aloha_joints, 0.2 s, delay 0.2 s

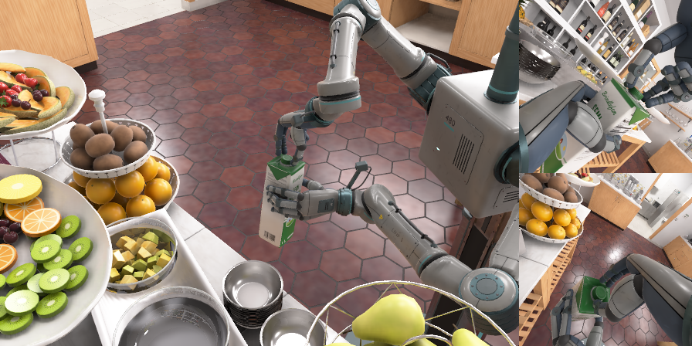R joints 135 20 64 97 57 128 -85, 515 -82 201, 13 6 -99, 26 -97 -2, 34, tips 15 23 122, 24 72 123, 7 72 123, -9 32 79, -18 32 70. L joints 70 38 83 124 -52 80 -24, 528 -75 121, 54 -84 -7, -84 -52 -16, 61, tips 15 -10 123, 20 -88 123, 3 -85 123, -14 -84 120, -28 -92 103. Torso joints 790. Camera 824 726 833, -22 -75 -62, -96 29 0
[1.225, 0.670, 1.445, 2.165, -0.906, 1.400, -0.423, 0.66, 0.015, -0.010, 0.123, 0.020, -0.088, 0.123, 0.003, -0.085, 0.123, -0.014, -0.084, 0.120, -0.028, -0.092, 0.103, 2.360, 0.352, 1.109, 1.698, 0.987, 2.236, -1.489, 0.36, 0.015, 0.023, 0.122, 0.024, 0.072, 0.123, 0.007, 0.072, 0.123, -0.009, 0.032, 0.079, -0.018, 0.032, 0.070, 0.790]

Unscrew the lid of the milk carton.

[1.233, 0.681, 1.445, 2.171, -0.891, 1.373, -0.417, 0.49, 0.020, -0.047, 0.113, 0.021, -0.079, 0.124, 0.005, -0.074, 0.122, -0.013, -0.080, 0.120, -0.028, -0.092, 0.103, 2.366, 0.364, 1.111, 1.722, 0.981, 2.218, -1.501, 0.29, 0.015, 0.023, 0.122, 0.024, 0.067, 0.123, 0.006, 0.066, 0.123, -0.009, 0.032, 0.078, -0.018, 0.032, 0.071, 0.790]
